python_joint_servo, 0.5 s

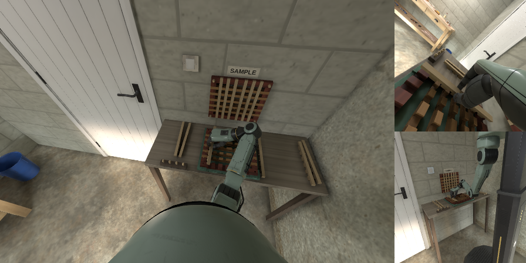R joints 27 29 78 57 -107 -90, 628 -76 71, 17 26 -95, 17 94 29, 2, tips 20 41 149, 22 71 150, 8 54 76, -14 52 67. Torso joints 619. Base. Head 1 49. Camera 108 2 796, 66 1 -76, 2 -100 0
arm.servo_j([0.469, 0.501, 1.357, 0.997, -1.868, -1.570])
arm.gripper.move(0.002)
arm.move_thumb(0.020, 0.041, 0.149)
arm.move_index(0.022, 0.071, 0.150)
arm.move_middle(0.008, 0.054, 0.076)
arm.move_ring(-0.014, 0.052, 0.067)
torso.move(0.619)
base.move(0.000, 0.000, 0.000)
head.move(0.022, 0.856)

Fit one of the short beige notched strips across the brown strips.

arm.servo_j([0.468, 0.502, 1.304, 0.989, -1.854, -1.637])
arm.gripper.move(0.000)
arm.move_thumb(0.022, 0.053, 0.145)
arm.move_index(0.023, 0.060, 0.146)
arm.move_middle(0.008, 0.053, 0.076)
head.move(0.022, 0.859)
